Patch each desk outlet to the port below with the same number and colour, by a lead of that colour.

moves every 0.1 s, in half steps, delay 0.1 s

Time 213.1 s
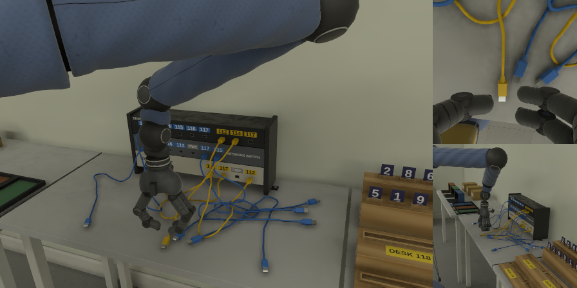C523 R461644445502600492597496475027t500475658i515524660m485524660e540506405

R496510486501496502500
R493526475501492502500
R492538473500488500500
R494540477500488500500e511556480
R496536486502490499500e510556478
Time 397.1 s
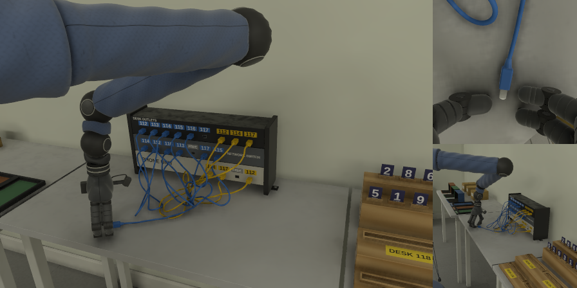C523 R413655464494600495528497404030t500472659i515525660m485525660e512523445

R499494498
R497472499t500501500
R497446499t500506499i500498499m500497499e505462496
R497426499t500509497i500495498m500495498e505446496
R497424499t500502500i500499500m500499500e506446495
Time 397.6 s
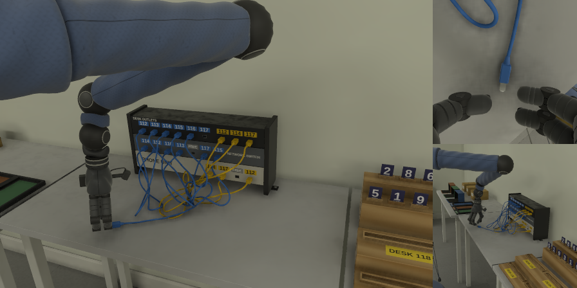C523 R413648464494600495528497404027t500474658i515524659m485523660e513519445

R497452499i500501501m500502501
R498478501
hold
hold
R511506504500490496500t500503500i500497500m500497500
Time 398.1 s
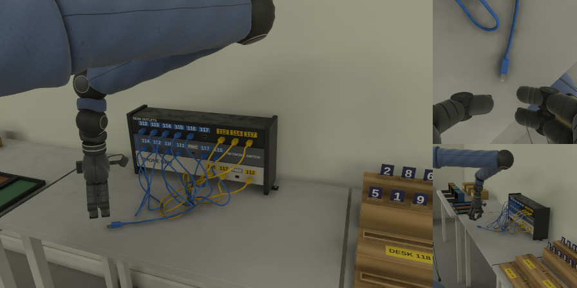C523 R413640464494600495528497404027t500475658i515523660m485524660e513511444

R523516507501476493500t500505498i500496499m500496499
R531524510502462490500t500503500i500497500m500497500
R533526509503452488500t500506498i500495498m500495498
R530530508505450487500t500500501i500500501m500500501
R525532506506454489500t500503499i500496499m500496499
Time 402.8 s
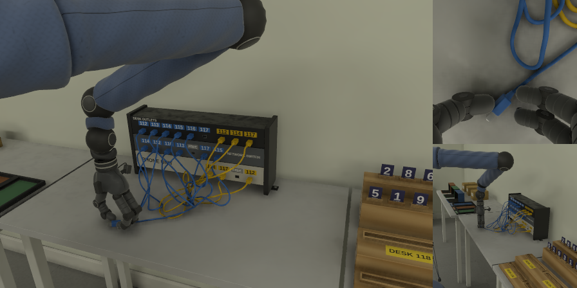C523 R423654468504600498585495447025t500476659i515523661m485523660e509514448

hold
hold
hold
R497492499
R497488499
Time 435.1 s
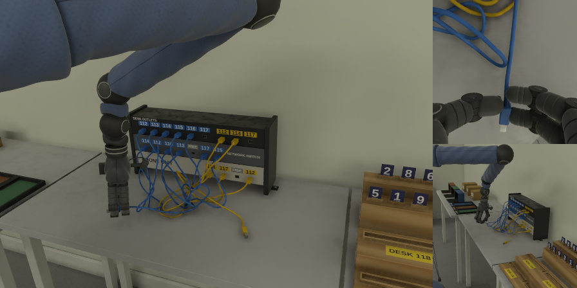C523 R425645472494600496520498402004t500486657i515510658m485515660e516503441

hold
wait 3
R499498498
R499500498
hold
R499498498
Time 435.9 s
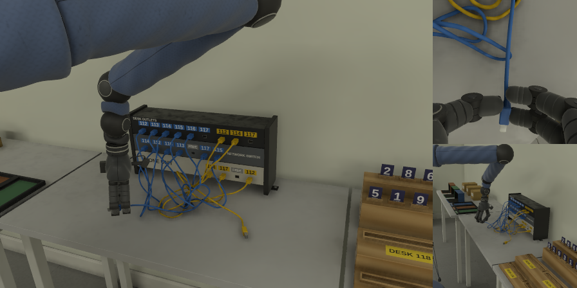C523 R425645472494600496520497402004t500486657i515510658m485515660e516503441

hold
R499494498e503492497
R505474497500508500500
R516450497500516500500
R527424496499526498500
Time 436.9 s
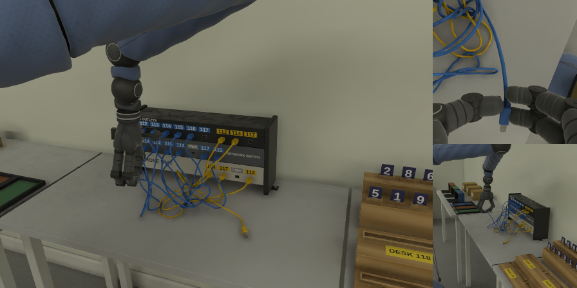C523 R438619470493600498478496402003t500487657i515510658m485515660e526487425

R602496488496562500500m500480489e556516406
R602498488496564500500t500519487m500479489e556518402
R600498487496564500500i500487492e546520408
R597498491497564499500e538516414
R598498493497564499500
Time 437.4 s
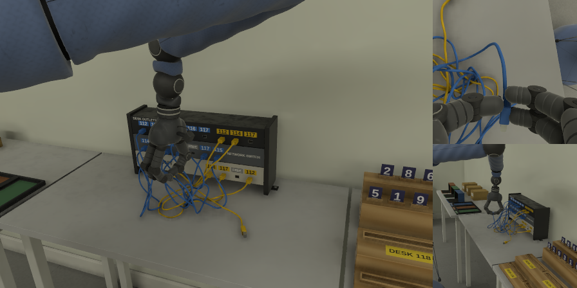C523 R465618468491600498429493430003t500487657i515509658m485515661e540489400

R600498494497564499500
R601498495496562500500
R601496500496562500500e523518430
R603492508497560499500e518514439
R599482519497558499500e513508452
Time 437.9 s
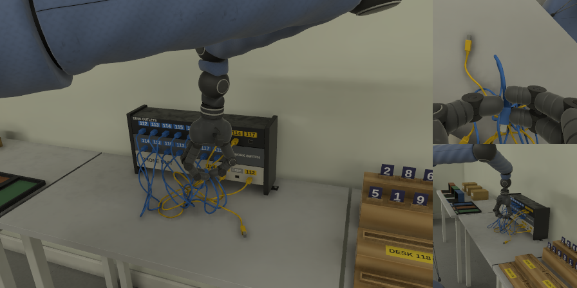C523 R492618467490599501402490482003t500487658i515509658m485515661e548494379

R587462535498554501500e504496476
R567446551499548503500e499486494
R538456544503532516500
R516478530509516533500
R508492518514508549500
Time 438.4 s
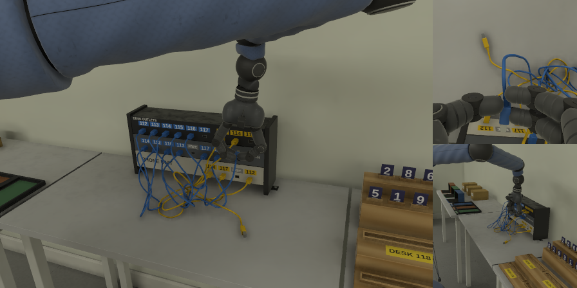C523 R510609477481598506404481522003t500487658i515509658m485515661e550493371

R508494518518506558500
R508496518520508563500e513554441
R508498518522508562500e511554451
R508500516524508562500e508558459
R505500515526510561500e506554464
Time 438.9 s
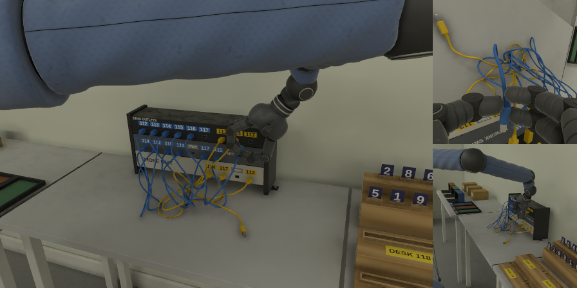C523 R511608483436574522429432521003t500487658i515509658m485515661e553506357

R503502512525508555500
R504502509523508546500
R504504509521508541500e499552487
R501504506518506534500e499542498
R498502505514504526500
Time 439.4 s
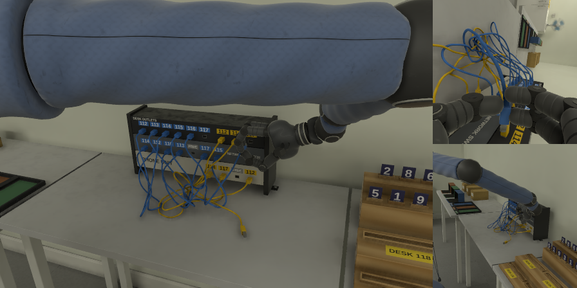C523 R513608487414535537466407510003t500487658i515509658m485515661e553518351

R498502505513504523500
R500502504513504523500e495554504
R498502505512504521500
R499502507512504521500e492564510
R501504511510504522500
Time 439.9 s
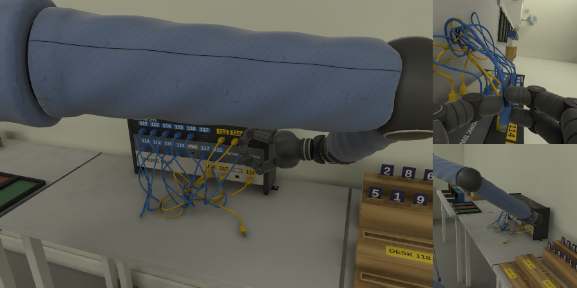C523 R513608490410514542485401501003t500487658i515509658m485515661e553528352

R501504513509504520500e488574517
R500504513510504517500e482580519
R503504521508504512500e482570524
R506508528503502507500e486556531
R505502524
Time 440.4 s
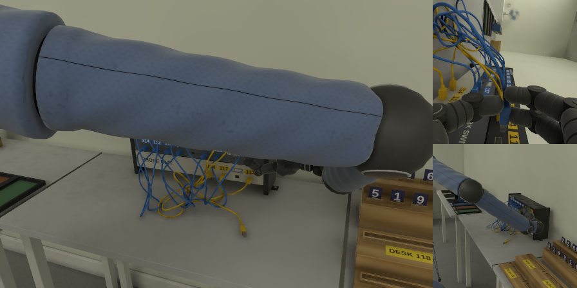C523 R515610494410498545499400494003t500487658i515509657m485515661e550543355

hold
hold
R497496497t500518489i500489495m500481490
Rt500515491i500492496m500483492
Rm500484492
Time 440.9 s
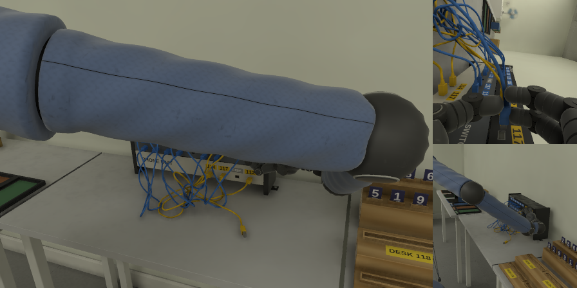C523 R516610496411497545500400494003t500487658i515509658m485515661e549546358

hold
R496494502
hold
hold
hold
R497496503501498502500
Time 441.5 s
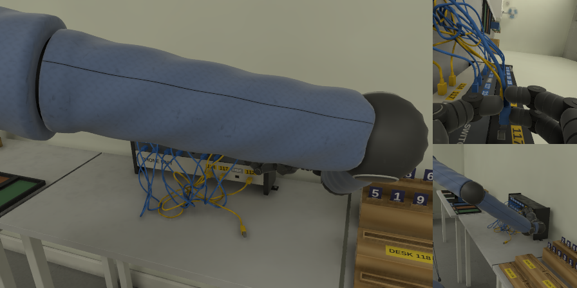C523 R516610497411497545500400494003t500487658i515509658m485515661e549546358

R498494510502496504500
R498496510
R499496507501500502500
R500496504
R500496504
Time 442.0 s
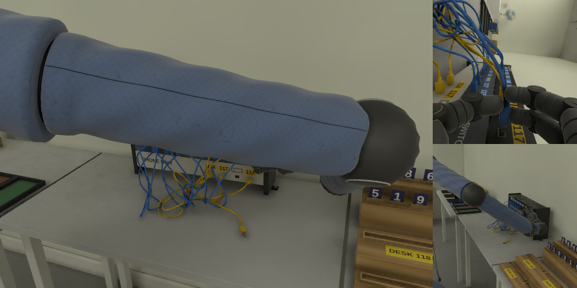C523 R516610499410495543502400493003t500487658i515509658m485515661e548550361

R500496504
R498496505
R498496505
R500496504
R501496506
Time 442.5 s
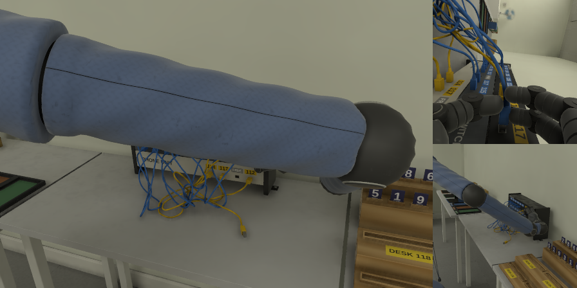C523 R517610500410495543502400493003t500486658i515509658m485515661e548551362

R500496509t500517489i500490494m500482490
Rt500519487i500488493m500480489
Rt500521486i500487492m500479488
R499494503
hold
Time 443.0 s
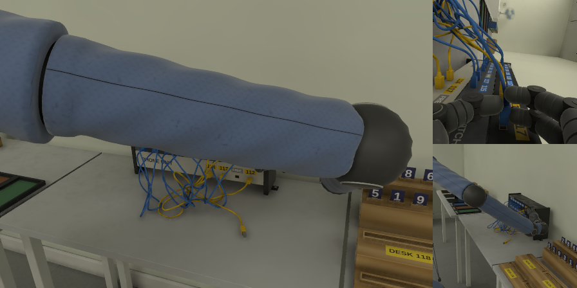C523 R517610501410495543502400493002t500487658i515508658m485515661e547551363

hold
R501494506500504500500
R502494510500506500500
R503494512502506499500
R504494514502506499500
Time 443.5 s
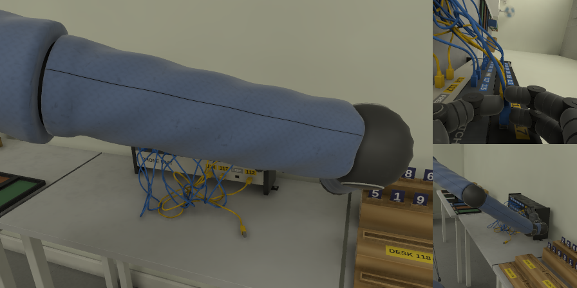C523 R518610502411495545502400494002t500487658i515508658m485515661e547551362

R506494517
R506494517
R504494518
R505494520
R506494523
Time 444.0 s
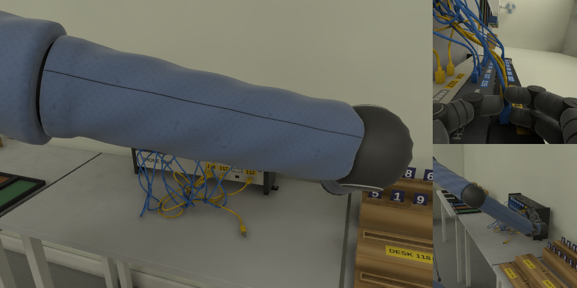C523 R518610503412495547502400493002t500487658i515508657m485515662e547552362

R508494527
hold
hold
R501494513
R496492500
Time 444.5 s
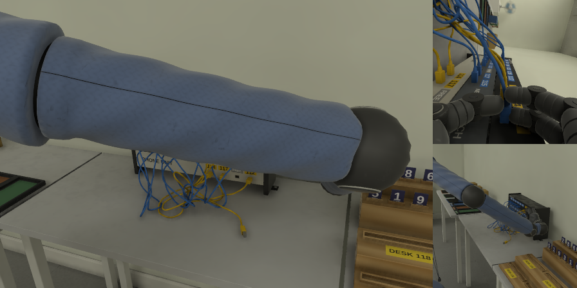C523 R518610503412495547502400493002t500487658i515509657m485515662e547553363

R494494496
hold
R493492499
hold
hold
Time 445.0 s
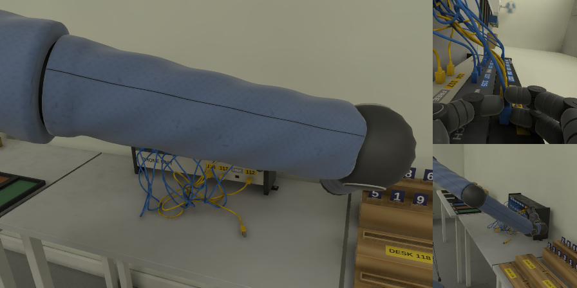C523 R518610503412495547502400493002t500487658i515508657m485515662e548551361

hold
R496494500i500487494
Rt500514490i500493497m500485491
Rt500500498i500504501m500497496
R496494500t500491501i500512502m500505498
Rt500489501i500513502m500507498
Rt500490501i500513503m500508499
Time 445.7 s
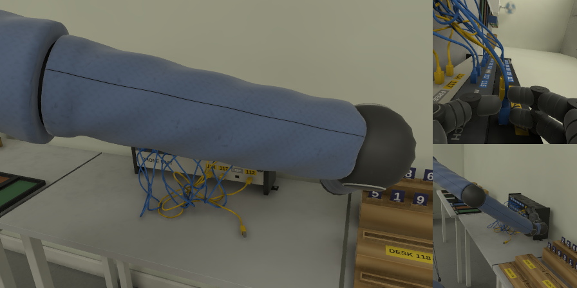C523 R518610502412495547502400493007t500484658i515512657m485516660e548551361

Rt500496499i500506501m500504500
Ri500501501
R497496499499500498500
R496494500496500491500t500501500
R497494499492500484500m500499501
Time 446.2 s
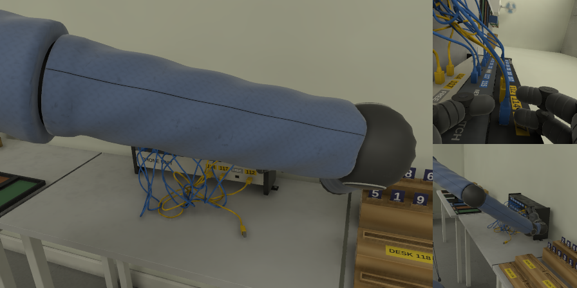C523 R518610503412496547501400493024t500476658i515522660m485523660e548551361

R499492498491500480500
R497494499490498478500
R497494499490498478500e510442507
R499494498488498479500
R499496498487498477500
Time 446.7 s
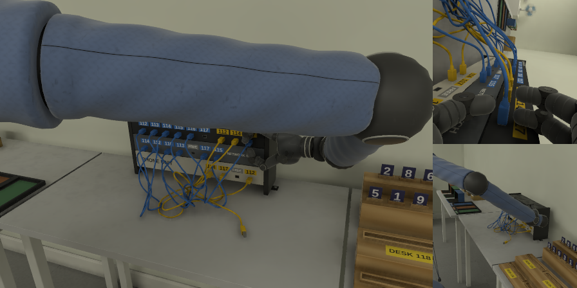C523 R518610503412513547486401500023t500477658i515522660m485522660e551534362

R498492501488498475500e504444514
R496492502487498471500e503448512
R497494497486498469500e501446513
R497494499484498465500e500444520
R497492499482498464500
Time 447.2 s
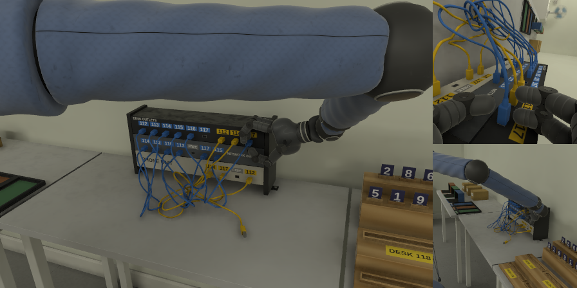C523 R518611503419540543462408512023t500477658i515522660m485522660e552519363

R496492500482498464500
R496494502482498466500e493454534
R495494503482498466500e495466533
R494494501482496466500
R496494500482496464500
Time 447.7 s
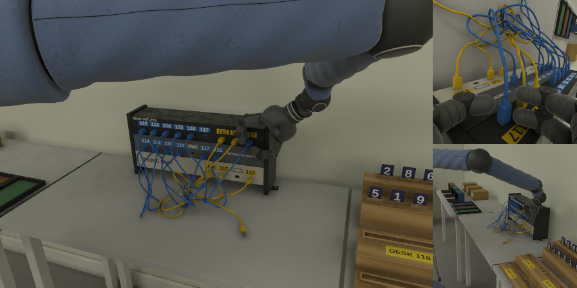C523 R519611502433566535439425523023t500477658i515522660m485522660e552507367

R495492503483498464500e487464548
R495494503484498465500e487478548
R494494501482498466500
R494494501482498466500
R493494503482498466500
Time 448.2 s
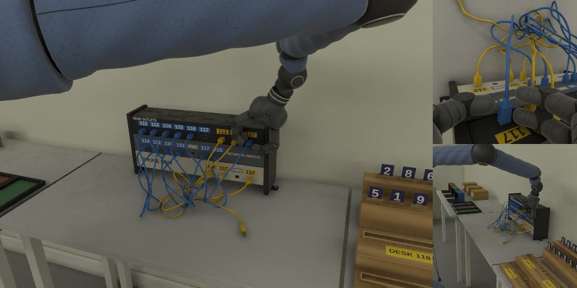C523 R519611502459589521417454532023t500477658i515522660m485522660e549498376

R493496503482498466500e478480567
R492498502482498466500e478492567
R492498502485498467500
R493496503490500478500
hold
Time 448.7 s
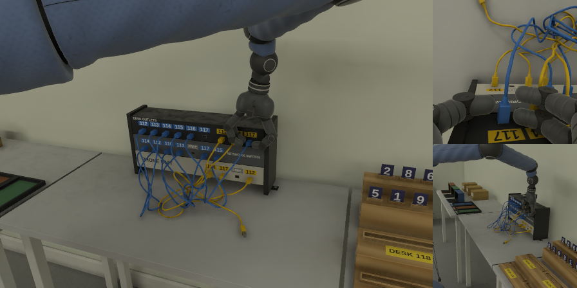C523 R519610502486599507408484535023t500477658i515522660m485522660e544491391

R497498499
Rt500503501i500496500m500496500
Rt500504501i500495500m500495500
R496498500499500498500t500504500i500495500m500495500
Rt500504500i500495500m500495500
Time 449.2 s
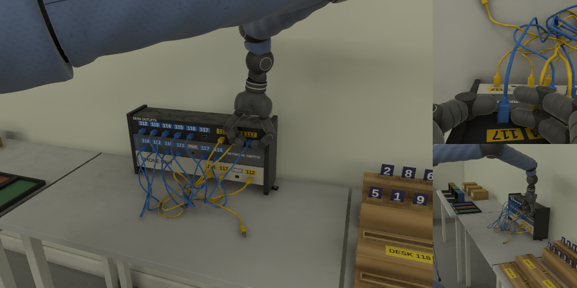C523 R519610502488599506407486535018t500479659i515519660m485519660e543490393

Rt500504500i500495500m500495500
Rt500499500i500495500m500495500
Ri500495499m500500499
Rt500498499i500495500
Ri500495500
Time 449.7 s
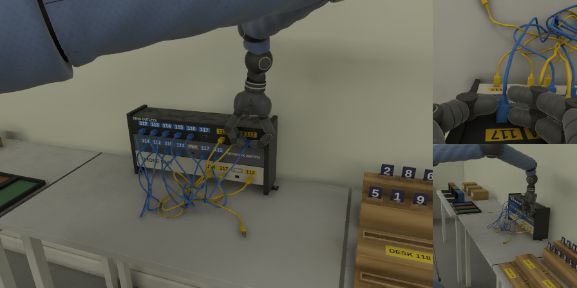C523 R519610502488599506407487535011t500480659i515511660m485515661e543490394

Rt500504498i500499499m500496499
Rt500513494i500493495m500490496
Rt500520489i500487491m500484492
Rt500521487i500485490m500481490
Rt500521487
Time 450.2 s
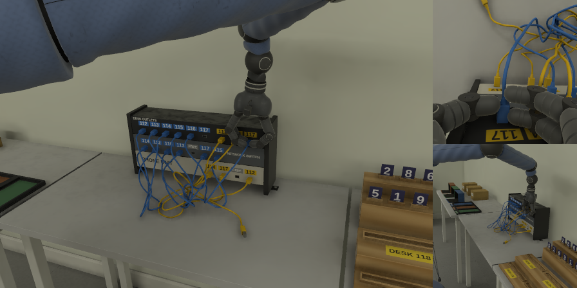C523 R519611502488599506407487535006t500483658i515508659m485514660e543490394

Ri500485491
Rm500480490
Rt500521486
Rt500522486i500484490m500480489
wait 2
R495498494
R493498490
R492498486
R490498483
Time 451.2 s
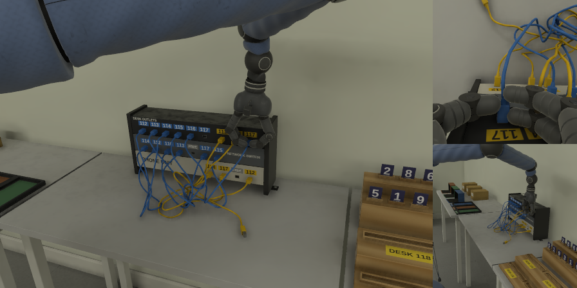C523 R519610502489599506407487535005t500483659i515507659m485514660e543490393

R487498477
R487498475
R487498477
R487498477
R487498473
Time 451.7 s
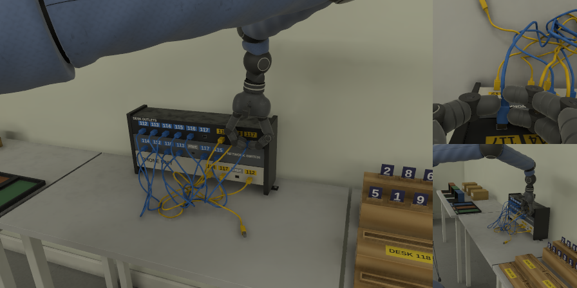C523 R518610500489599506407487536005t500483659i515507660m485514660e544490391

R489496476
R491498480
R491498480
R493498485
R495496494
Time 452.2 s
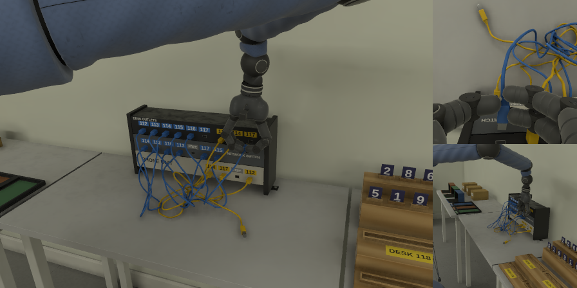C523 R516611493488599506407487536004t500484659i515507659m485514660e546491386

hold
hold
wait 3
R498496496
hold
hold
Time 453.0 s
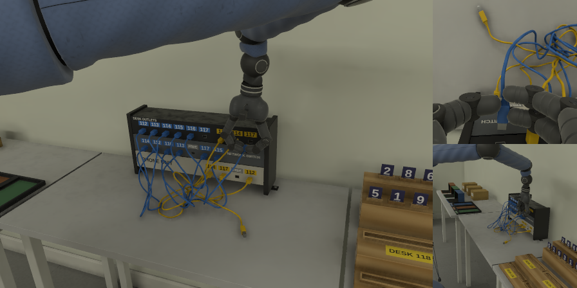C523 R516611493488599506407487536004t500484659i515507659m485514660e546491386

hold
hold
hold
hold
hold
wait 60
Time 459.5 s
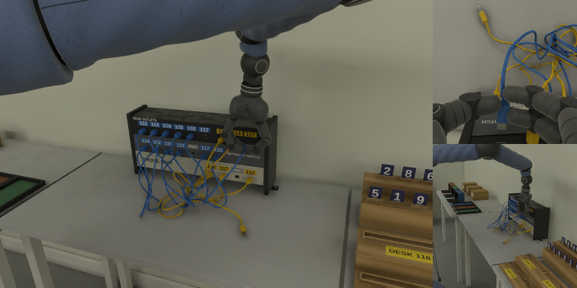C523 R516610493488599506407487536004t500484659i515507659m485514660e546491385

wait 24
R490474492
R479454483498498501500e502484486
R457456465e502484481
R434474453496498502500e503492483
R411496464e494498511
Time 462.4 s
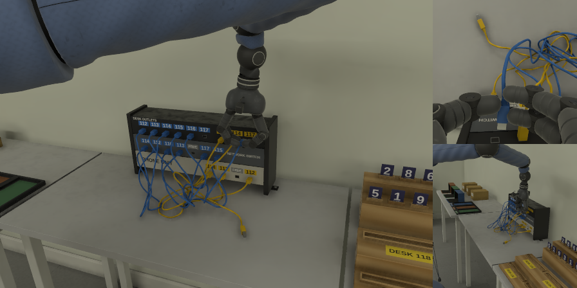C523 R511604489488599505407487535004t500484659i515507659m485514660e546488382

R394508489494498501500
R387510521492498502500
R389502546495498503500
R408496564495498503500e458492601
R433494575e456490595
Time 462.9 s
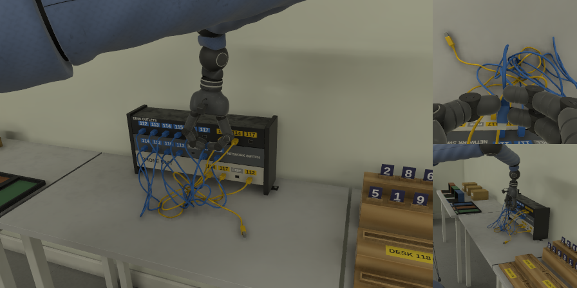C523 R485605489487599501407488535004t500484659i515507659m485514660e542487395

R472506579e463498577
R506518570
R520518553t500520487i500486491m500481490
R516512535
R508504516
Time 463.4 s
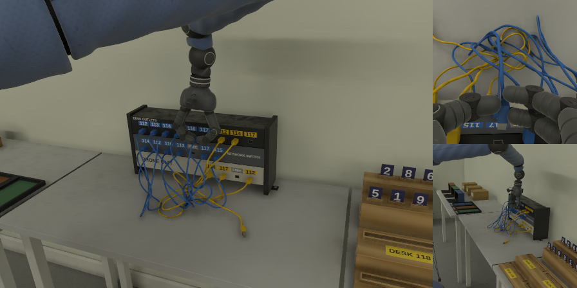C523 R479608506486599498407488534004t500484659i515507659m485514660e533487414

Rt500518489i500488493m500483492
Rt500517490i500489493m500484492
hold
hold
R497498503501500497500
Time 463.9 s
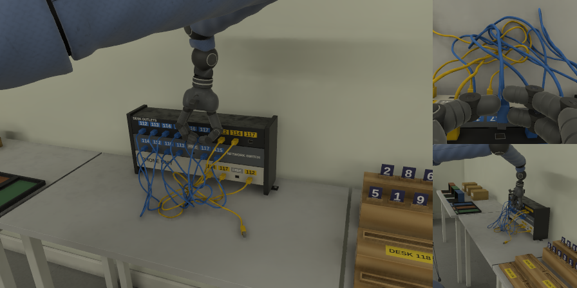C523 R481609510486599499407487534005t500483659i515507659m485514661e532487415

R499498507500498496500
R500498509500498496500
R502498508
R503498505
R502498504
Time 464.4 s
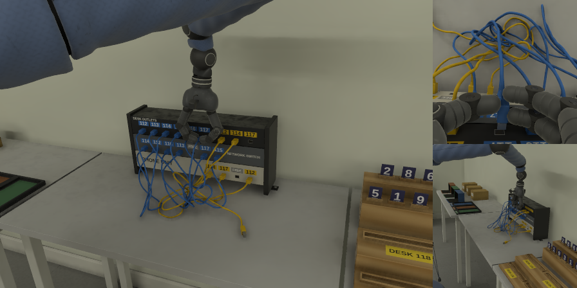C523 R481609512489599499406489533005t500483659i515507659m485514661e531487417

R499498503
R497498503
R498496505
R501496506
R501496506499500498500
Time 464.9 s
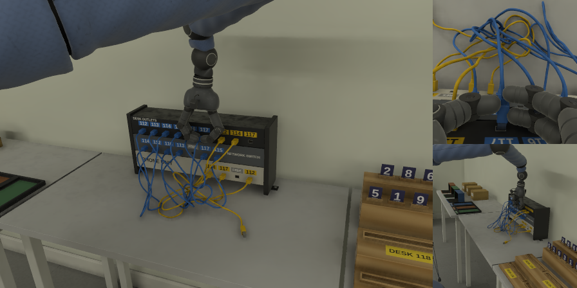C523 R482610513489599499406490533004t500483659i515507659m485514661e531487418

R502496508t500518488i500488493m500483491
R499496507t500520487i500487492m500482490
Rt500522486i500485491m500480489
Rt500523484i500485490m500479488
hold
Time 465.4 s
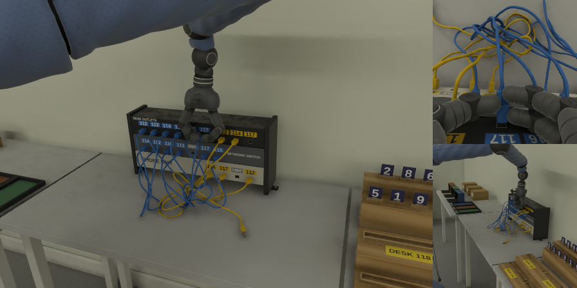C523 R482610514489599499406490534004t500483659i515506659m485514661e530487420

Ri500485490
R501496506503500497500
R500496509505500497500
R501496511505500497500
R501496513505500497500
R503496516
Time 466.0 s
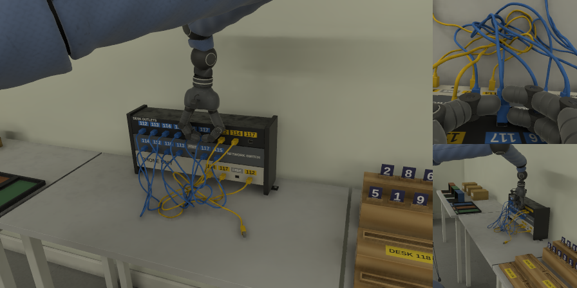C523 R483610515491600501406491533004t500483659i515506659m485514661e530487419

R504496518
R504496518
R504496518
R504494518
R506494522e491496513
